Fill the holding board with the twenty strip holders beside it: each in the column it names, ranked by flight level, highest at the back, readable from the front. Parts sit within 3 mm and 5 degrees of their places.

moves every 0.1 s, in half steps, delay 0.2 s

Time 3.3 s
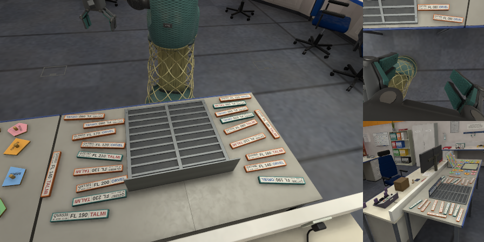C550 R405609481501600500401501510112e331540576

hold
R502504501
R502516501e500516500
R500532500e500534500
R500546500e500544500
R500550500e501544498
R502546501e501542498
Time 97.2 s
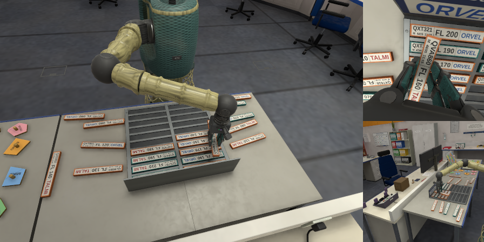C550 R541685376502600499400502491029e428614410

R379502515501422503500e385512525
R379502515501422503500e386514530
R380502517502420501500e388514535
R382504516502420501500e392516540
R386506514501422503500e400520542
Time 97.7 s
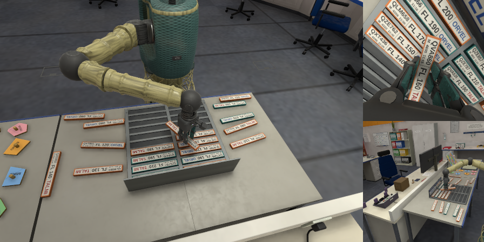C550 R507685380502600499433501426029e395617415

R398514513501422503500e412520541
R415522511502424501500e425518539
R436526509502434501500e445518530
R458524507499448502500e467516519
R478516504499468502500
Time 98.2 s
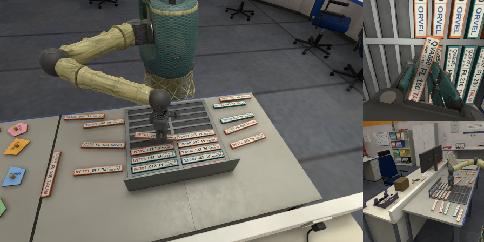C550 R480689384502600500500500400029e369622427

R490508502500484500500
R497502501
hold
hold
hold
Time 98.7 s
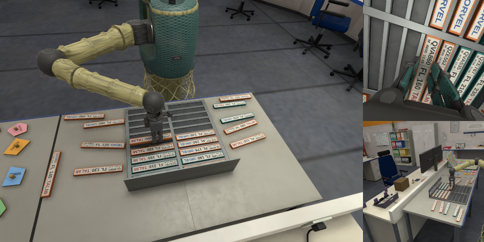C550 R475692385502600500521500402029e363624430

hold
R500508500
R500518500
R502524501501500503500
R502524501
R502518501
R500512500
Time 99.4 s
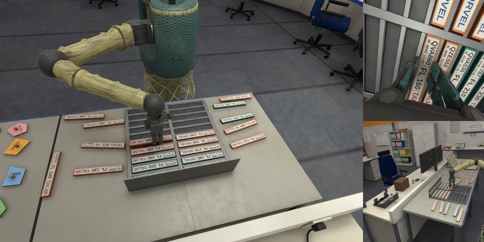C550 R475696385501600501521500402029e364625429

R500506500
R502504501500500500510e495510502
R502502501500500500504
hold
hold
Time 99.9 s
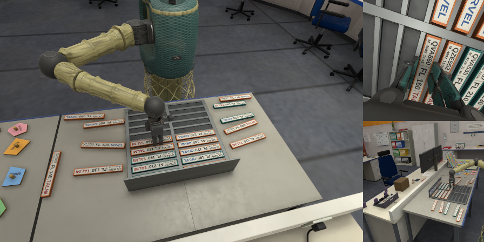C550 R475699384501600500521500402033e364627429

hold
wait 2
R500490500
R500478500
R492460498500502500500
R479448493500506500500
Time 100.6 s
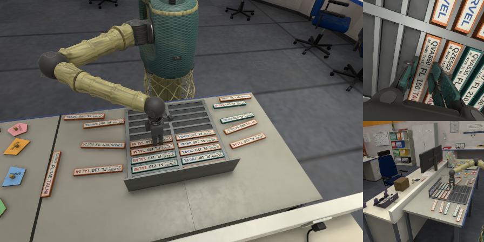C550 R475698384501600501521500402034e364627429

R455450483500514500500e470488522
R430462474500524500507e455498533
R403480462500534500500e442500544
R386490455500542500500e441508548
R378498453500544500500e441510550
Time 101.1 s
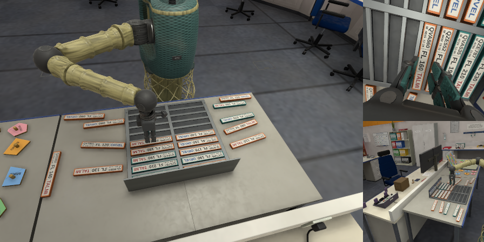C550 R466687381501600500510500401034e357623434

R376502452500544500500e447510549
R375500454499544502500e453510545
R375498454499544502500e456510544
R374500451499544502500e463510539
R374500451499544502500e471508532
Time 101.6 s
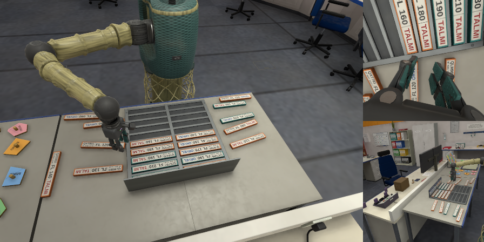C550 R432686367502600500469501405041e342626447

R376500452499544502500e476508528
R378498453499544502500e481504522
R381498455499544502500e486502518
R386500455499544502500e492502511
R397502459499544502500e496506503
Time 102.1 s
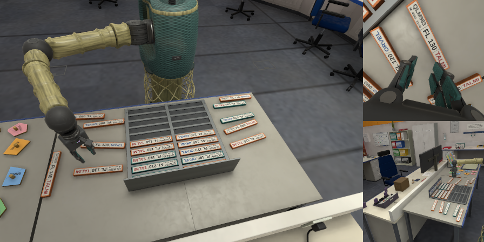C550 R397686354502600500433501426041e334628456

R412506464499544502500
R429518471499544502500
R446528478499542502500
R466526484499536502500
R479520489499528502500
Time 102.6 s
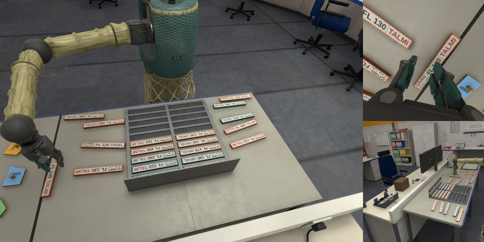C550 R369688343502600500408501460041e332629458

R491510495499518502500
R498504499499510502500
R502500501
hold
hold
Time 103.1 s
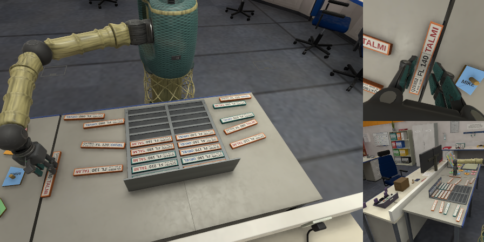C550 R363694340501600500401501483041e333630457

hold
hold
hold
R500508500
R500518500
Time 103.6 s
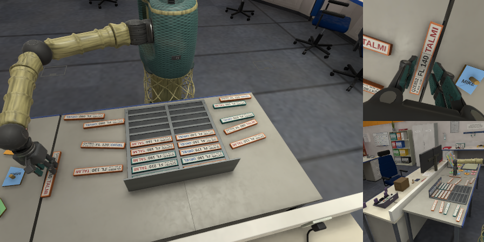C550 R363693340501600499401501483041e333630457

R500524500
R500526500
R500522500e499514502
R502514501
R502504501
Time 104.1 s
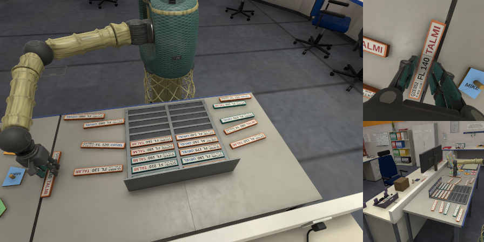C550 R363698340501600500401501483041e333631457

R502500501499500502482
hold
R504498502500500500500
hold
R504496502
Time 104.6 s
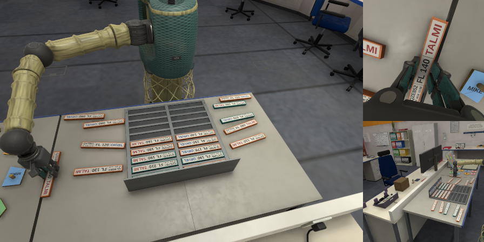C550 R363701340500600499401500483029e333632457

R502488501
R504478502500500500490
R511460506500502500500
R521444511500506500500
R544444524500516500500
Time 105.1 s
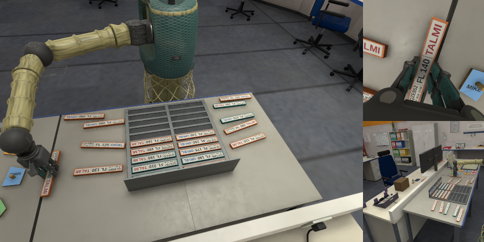C550 R363698340501600499401501483030e333631457

R570454535500526500500
R595472546500536500500e494500506
R610486557502544501500
R617498561503546499500
R621500562501546498500
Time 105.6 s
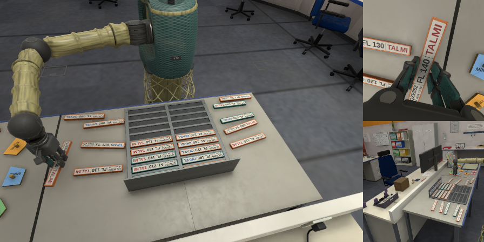C550 R375687346501600498400501499029e331628459

R623500563501546498500e507500490
R621500562501548498500e514498482
R616502562501548498500e519494476
R619502561501546498500e525492470
R623500563501546498500e530490466
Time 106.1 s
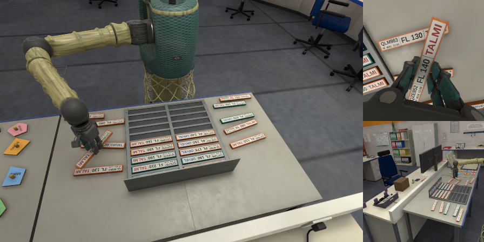C550 R408685363500600499409500541029e333627457

R623498563501548498500e538488459
R619500561501548498500e541486456
R617504558501546498500e548484453
R603512553501546498500e546490457
R587518544501546498500e544496460
